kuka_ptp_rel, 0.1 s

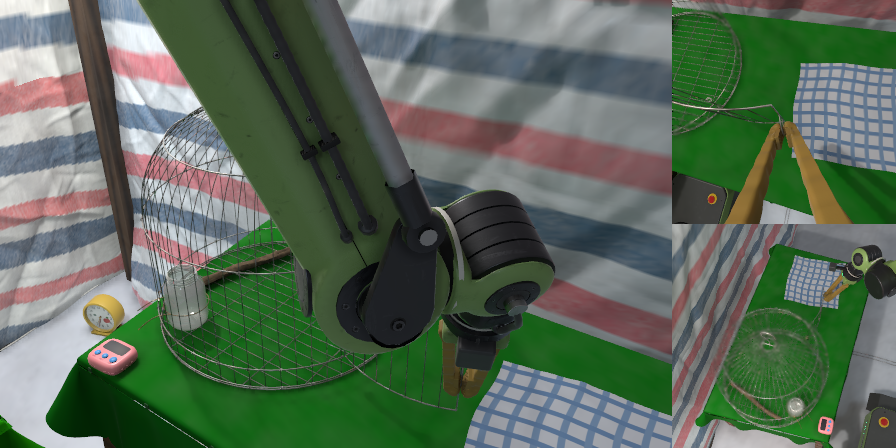R joints 41 50 155 23 80 -68, 650 -406 112, 37 17 -91, 41 -91 0, 0. Torso joints 184. Camera 160 -580 597, 71 50 -49, 57 -82 0

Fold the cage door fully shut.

PTP_REL {A1 0.12, A2 -0.77, A3 1.72, A4 -0.88, A5 -1.34, A6 3.71}
GRIP(0.3)
